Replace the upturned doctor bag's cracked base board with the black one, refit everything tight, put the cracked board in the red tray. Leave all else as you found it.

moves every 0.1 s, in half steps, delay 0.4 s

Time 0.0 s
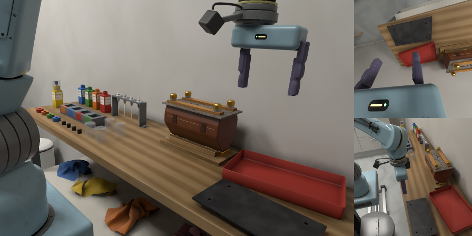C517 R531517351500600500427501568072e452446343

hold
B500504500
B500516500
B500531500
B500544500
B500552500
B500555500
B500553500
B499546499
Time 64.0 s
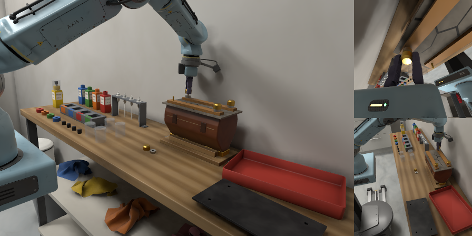C517 R516544469500600500509500400023e472467405

R499484497
R493470490500506500500
R485456478500514500500
R473460453500520500500
R460478428500524500500
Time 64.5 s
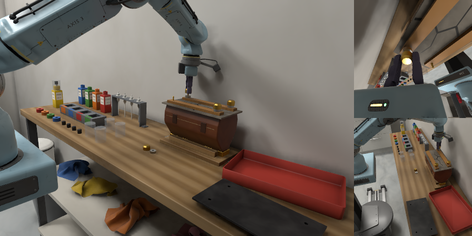C517 R516543469500600500509500400023e472467405

R451494413500524500500
R446498409500524500500
R446502409499526502500
R448510410497528501500
R454530421498528499500
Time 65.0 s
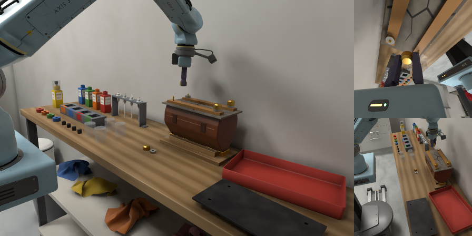C517 R508535457500600500493500400023e466456396

R461556435500530500500
R474582456500532500500
R487596479500530500500
R493602495500526500500
R498602499500524500500
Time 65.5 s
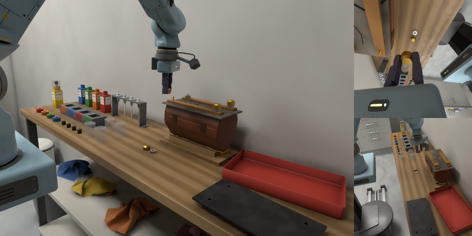C517 R494540434501600500468500405023e453442382

R499602502500524500500
R499602502500524500500
R497588501501520498500
R497568501501516498500
R499548502500510500500
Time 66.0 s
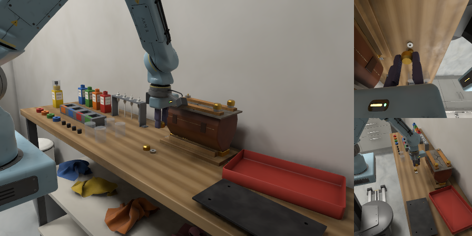C517 R491566429500600500444500417023e461449387

R502534501
R500522500
hold
hold
hold
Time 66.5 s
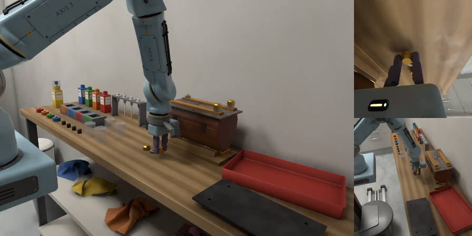C517 R491586430500600500433499426023e470462398

R500500500
R500500500500500500510
R500500500500500500508
hold
hold
R500496500
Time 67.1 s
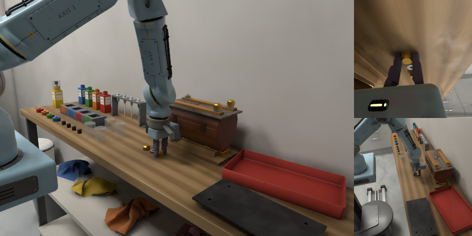C517 R491588430500600500433500426023e471464399

R497480497
R495460496500504500500
R496434498501518498500
R497418503500532500500e459446469
R496408505500542500500e451444468
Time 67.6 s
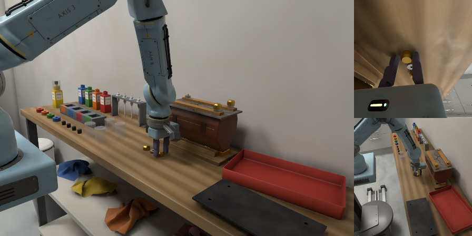C517 R491587430500600500433500426031e471463399

R496404505500544500500
R495400507500544500500
R497402507499544502500
R503402514499548502500
R508408527500552500500
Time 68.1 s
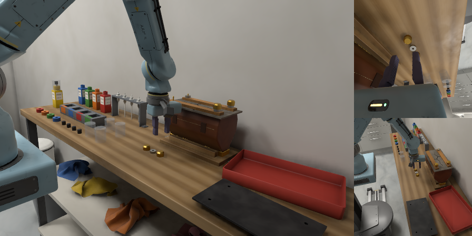C517 R490567430501600500416501446031e462451392

R521424551500556500500
R535446570499556502500
R544472585499552502500
R546490590500546500500
R549500593500544500500
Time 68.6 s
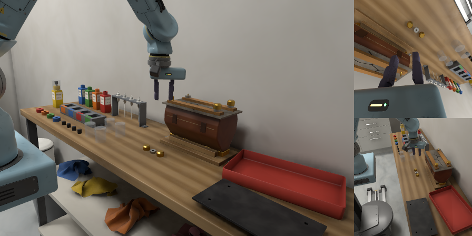C517 R491540435501600500401501489031e446439389

R550502594500546500500
R548506589500544500500
R543514580500544500500
R532534557500540500500
R519548532501534498500
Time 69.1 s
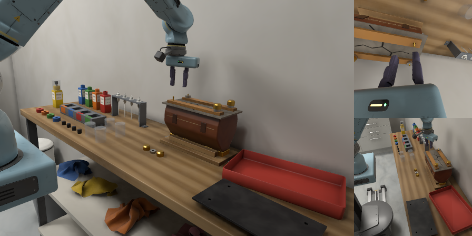C517 R503535459500600500407500536031e451446404

R512548512501520498500
R509542500
R504526495
hold
hold
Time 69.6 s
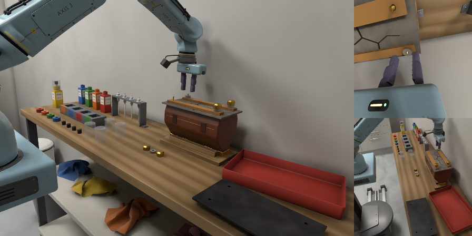C517 R512543474500600500426500567031e458461419

hold
hold
R500500500500500500468
hold
hold
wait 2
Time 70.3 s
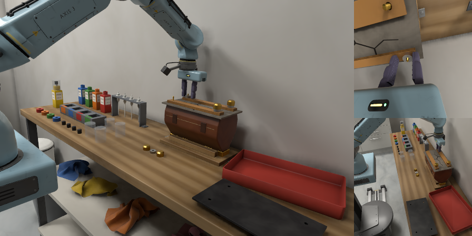C517 R513547474500600500426500567031e460463420

hold
hold
R500484500
R500460500
R498446490500510500500
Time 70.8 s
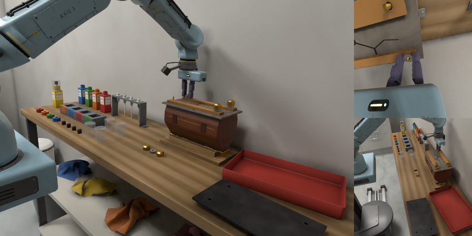C517 R513547474500600500426500567019e460463420

R493448477500526500500
R485462450500538500500
R475480422500546500500e470444450
R470494404500548500500
R469498401499546502500
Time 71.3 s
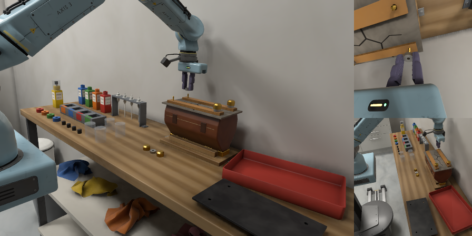C517 R512539472500600500430500571019e458460419

R468502399499548502500
R471508398499550502500
R474526410498552499500
R479554423498558499500
R487578446499560502500
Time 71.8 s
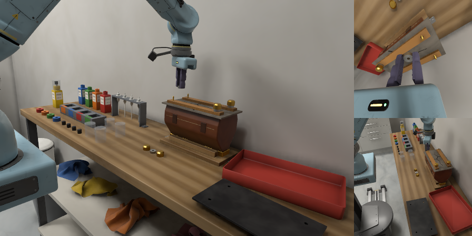C517 R505535450500600500466500594019e449446407

R497596472499554502500
R502606490500550500500
R503608499500548500500
R504604500500546500500
R504604500500544500500
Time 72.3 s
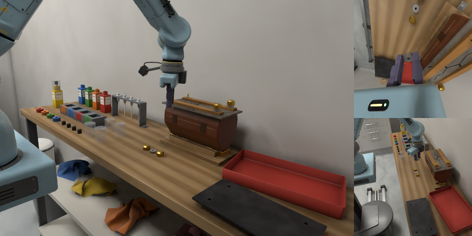C517 R499549429500600500518500598019e445441401

R503590497500538500500
R503568499500530500500
R503546499500518500500
R500534500
R500522500500502500500
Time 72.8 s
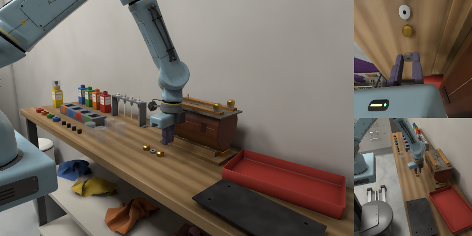C517 R500578429500600500558500581019e458456412

R500508500
hold
hold
R500500500500500500514
hold
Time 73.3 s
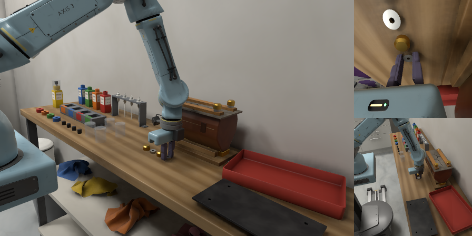C517 R501588428500600500568500574019e464464416

hold
hold
R500496500
R501480503
R503458503
R503432503500504500500
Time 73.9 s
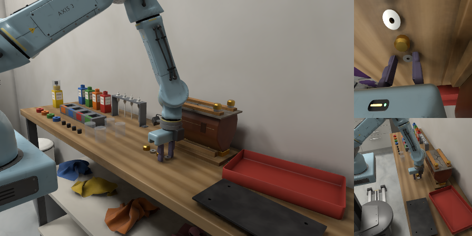C517 R501588428500600500568500574034e464464416

R502412501500510500500e456446481
R503400499500512500500e449440478
R502396496500512500500e444444478
R500396500500514500500e444448478
R504398500500518500500e449456478
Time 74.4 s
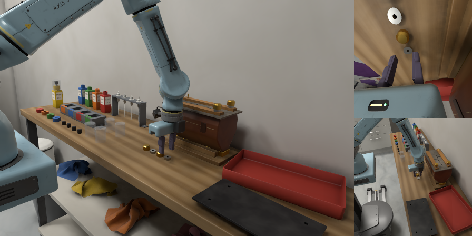C517 R501582429500600500568500573034e460459415

R519404497500538500500e458468486
R531414494499560502500e473482497
R545434491499584502500e492498509
R555460489500598500500
R559480489500604500500
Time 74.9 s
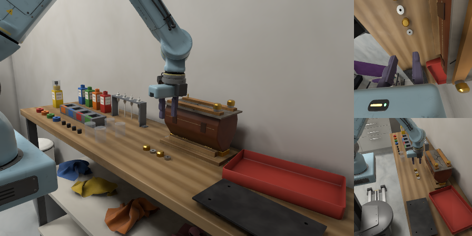C517 R501554429500600500577500564034e445444409

R558490488500606500500
R553498488499606502500
R551500489499606502500
R549500493500604500500
R546502494498604499500
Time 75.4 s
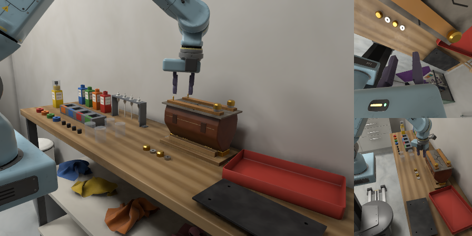C517 R514535426500600500599500489034e443444412

R544508495498606499500
R538514497500602500500
R527524499500590500500
R515536500500572500500
R507544505500540500500e507542534
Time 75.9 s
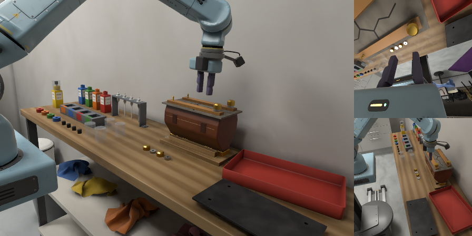C517 R527535423500600500545500411034e451455422

R502540505
R501524503
R500508500
hold
hold
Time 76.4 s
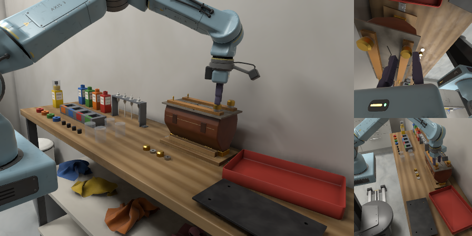C517 R534542423500600500474500404034e456468431

R500500500500500500466
hold
hold
hold
hold
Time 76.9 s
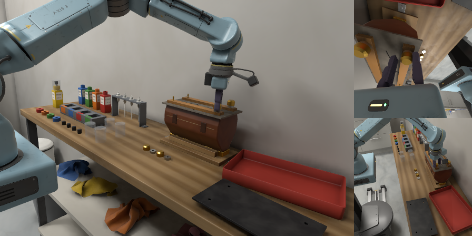C517 R534546424500600500474500404034e456470432

hold
hold
R501500498500494500500
R501500498500480500500
R505500498501440498500
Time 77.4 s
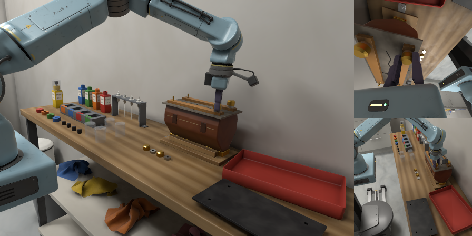C517 R534546424500600500473500404023e456470433

R509498500501400498500
R510498502501384498500
R511498505501382498500
R508498506500382500500
R508498508500380500500
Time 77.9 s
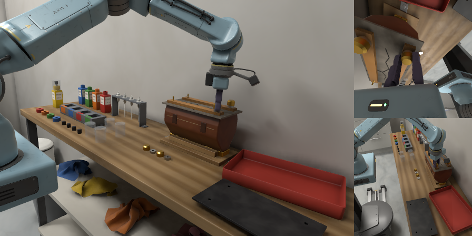C517 R535546424500600500494500400023e457468430

R505498509500384500500
R502498510500382500500
R500498511503382499500
R498498510503382499500
R496498509500380500500
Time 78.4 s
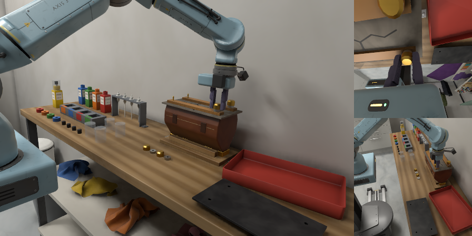C517 R537546425500600500586500449023e461464420

R492498508499382497500
R490496507501384498500
R489496504500384500500
R488496501500382500500
R489496500501382498500
